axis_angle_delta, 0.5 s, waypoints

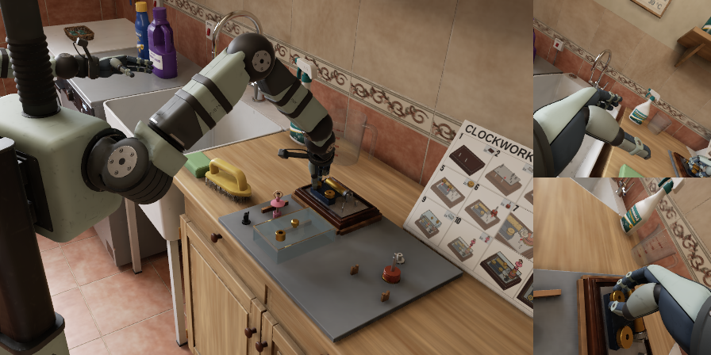R 551 -356 70, 0 1 -100, 96 26 1, 16, tips 10 25 104, 20 51 104, 6 55 106, -9 34 49. L 534 202 271, 19 -97 -15, -98 -19 0, 81, tips 13 10 103, 18 -89 104, 3 -89 105, -11 -90 102. Base. Camera -514 -808 761, 75 42 -51, 50 -86 3

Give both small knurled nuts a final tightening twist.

right position: 0.1 -0.1 0.0; rotation: -0.01 0.00 -1.00 25.1; gripper: 0.0; thumb: 0.8 3.3 -1.6; index: -0.2 -1.3 -0.5; middle: -0.1 -1.9 -0.9; ring: 0.0 0.1 -0.2
left position: 0.0 0.0 0.0; rotation: 0.57 0.82 0.03 0.1
base: 0.0 0.0 0.0
